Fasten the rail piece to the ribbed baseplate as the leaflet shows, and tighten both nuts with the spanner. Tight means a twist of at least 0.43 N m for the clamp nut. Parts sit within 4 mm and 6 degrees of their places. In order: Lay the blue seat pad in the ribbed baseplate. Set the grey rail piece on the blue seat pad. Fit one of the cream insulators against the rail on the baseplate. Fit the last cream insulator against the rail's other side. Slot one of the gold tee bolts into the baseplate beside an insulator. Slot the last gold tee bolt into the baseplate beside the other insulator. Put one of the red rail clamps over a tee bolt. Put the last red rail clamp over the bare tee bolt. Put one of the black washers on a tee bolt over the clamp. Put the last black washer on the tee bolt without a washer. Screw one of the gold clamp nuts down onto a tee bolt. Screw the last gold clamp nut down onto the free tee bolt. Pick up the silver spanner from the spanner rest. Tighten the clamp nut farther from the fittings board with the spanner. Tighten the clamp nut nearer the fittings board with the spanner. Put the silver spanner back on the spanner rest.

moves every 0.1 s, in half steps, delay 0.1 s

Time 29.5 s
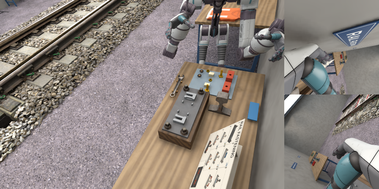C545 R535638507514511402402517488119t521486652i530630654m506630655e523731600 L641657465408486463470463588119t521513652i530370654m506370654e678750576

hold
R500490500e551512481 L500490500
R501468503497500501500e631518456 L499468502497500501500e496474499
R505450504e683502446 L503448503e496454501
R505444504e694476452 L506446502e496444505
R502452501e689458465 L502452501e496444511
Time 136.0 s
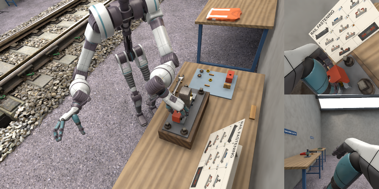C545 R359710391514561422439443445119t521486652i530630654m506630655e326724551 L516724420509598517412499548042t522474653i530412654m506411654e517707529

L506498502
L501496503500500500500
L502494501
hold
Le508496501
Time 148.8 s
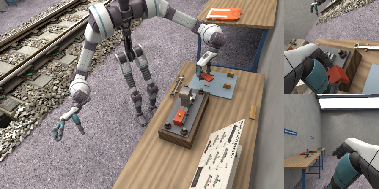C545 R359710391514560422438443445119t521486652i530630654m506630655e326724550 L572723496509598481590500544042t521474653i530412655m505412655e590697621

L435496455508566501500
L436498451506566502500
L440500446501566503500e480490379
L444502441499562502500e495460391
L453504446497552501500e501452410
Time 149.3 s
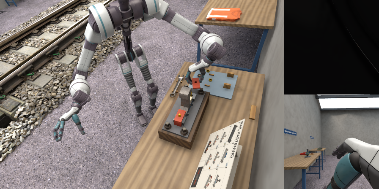C545 R359710391514561422438443445119t521486652i530630654m506630655e326724550 L554723484497599484598500482042t521474653i530412655m505412655e586698589

L466504457496540501500e500458430
L477508475497524501500e500472458
L490502486498512499500e503480480
L496500494e503488492
hold
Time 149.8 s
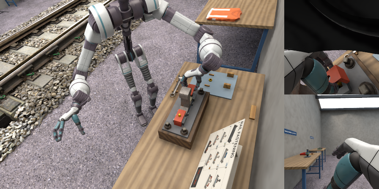C545 R359710390514560422438443445119t521486652i530630654m506630655e326724550 L546725474492598484588500452042t521474653i530412655m505412655e587688572

hold
hold
hold
L502498501
L502502501497500501500
L502506501
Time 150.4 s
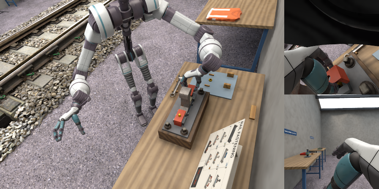C545 R359710391514560422438443445119t521486652i530630654m506630655e326724551 L545726473492598484588500452042t521474653i530412655m505412655e587688572

L502510501
L501512498
L501518498
L500522500
L499520502
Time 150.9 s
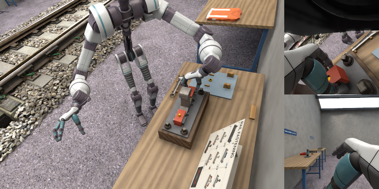C545 R359710391514560422438443445119t521486652i530630654m506630655e326724551 L546730473491598483587500452042t521474653i530412655m505412655e586689573

L499514502
L500508500
L500504500
hold
hold
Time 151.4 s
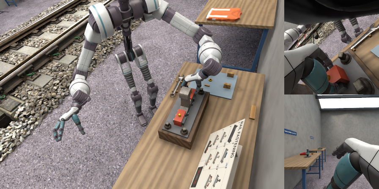C545 R359710391514560422439443445119t521486652i530630654m506630655e326724551 L546735473491598483588500452042t521474653i530412655m505412655e585691573

L499496502
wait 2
L500498500t500479496i500514497m501507498
Lt500492499i500505499m500503499
Lt500501500i500499500m500499500
hold
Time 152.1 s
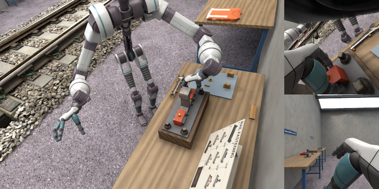C545 R359710391514560422438443445119t521486652i530630654m506630655e326724551 L546735473491598483588500452043t520475653i530412655m506412655e585691573

Li500499500m500499500
Lt501500500i500499500m500499500
Lt500502500i500497500m500497500
Lt500505500i500493500m500494500
Lt501509500i500491500m500491500
Lt501505500
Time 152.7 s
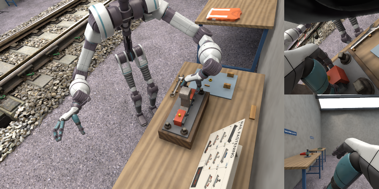C545 R359710391514560422439443445119t521486652i530630654m506630655e326724551 L546735473491598483588500452054t520480653i530406655m506406655e585691573

Li500497500
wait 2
L500496500
L501488503
L507478511500496500500
L514472520502492501500t500497500i500501500m500502500
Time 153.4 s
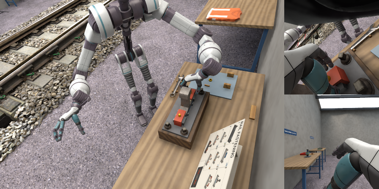C545 R359710391514560422438443445119t521486652i530630654m506630655e326724551 L546734473491598483588500452063t521484653i530401655m506400655e585691573

L527472539503480499500t500494500i500505500m500506500
L541472560505470498500t500494500
L552484583506458496500t500495500i500505500m500506500
L559498598504448495500t500496500i500505500m500506500e547476643
L556516608500444494500t500496500i500505500
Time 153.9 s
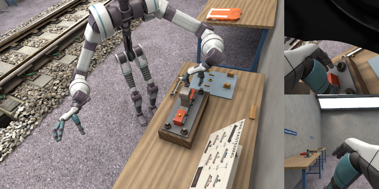C545 R358710390514560422439443445119t521486652i530630654m506630655e326724551 L555727486498599485596498473052t521478653i530406655m506406655e593688591

L547530611498444495500t500496500
L539546610498446499500t500496499i500503499m500502499
L534554605499446504500t500499500i500501500m500500499
L533562602499446508500
L533568602502446511500m500499500
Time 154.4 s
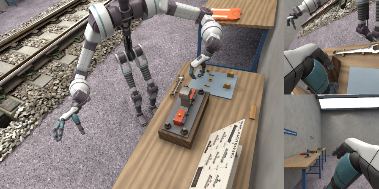C545 R359710391514560422439443445119t521486652i530630654m506630655e326724551 L567736515508599487597495525041t522473653i530412654m506412654e600677635

L533570602506450513500
L534570600509456511500
L530564591509468510500
L527556577510478508500
L519542555507488504500
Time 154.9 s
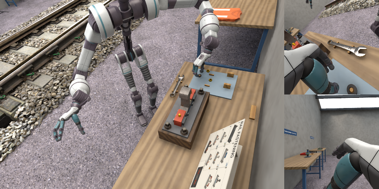C545 R358710391514560422439443445119t521486652i530630654m506630655e326724551 L576754542503600495578501563043t522474653i530411655m506411654e601654660

L513528536505496504500
L507512517
L502504505
L500500500
hold
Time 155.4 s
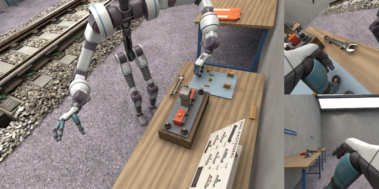C545 R359710391514560422438443445119t521486652i530630654m506630655e326724551 L579761551500600499574500567043t521474653i530411655m506411654e601649663

hold
L500504500
L500510500501500498500
L500518500
L500526500e499516496
L499530502
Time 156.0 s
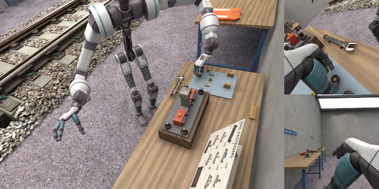C545 R359710391514560422438443445119t521486652i530630654m506630655e326724551 L579763551501600500574500567043t521474653i530411655m506411654e600651662

L500528500
L500520500
L500512500
L500504500
hold
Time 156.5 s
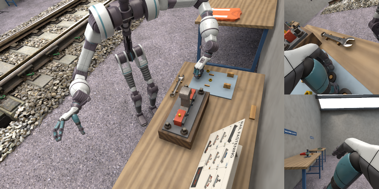C545 R359710391514560422438443445119t521486652i530630654m506630655e326724550 L579769551501600500574500567043t521474653i530411655m506411654e600656662

Lt500498500i500502500
Lt500495500i500505500m500504501
Lt500494500i500506500
Lt500495500i500506500m500505500
Lt500495500i500506500m500506500
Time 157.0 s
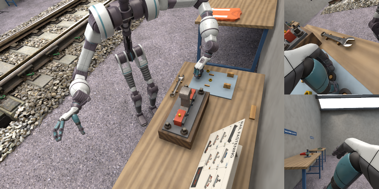C545 R359710391514560422438443445119t521486652i530630654m506630655e326724550 L579769551501600500574499567033t522469653i530416655m506414655e600656662

Lt500496500i500506500m500506500
Lt500496500i500506500m500506500
Lt500499499i500502499m500501499
Lt500494499i500503499m500501499
L500502500t501489497i500505498m500502499
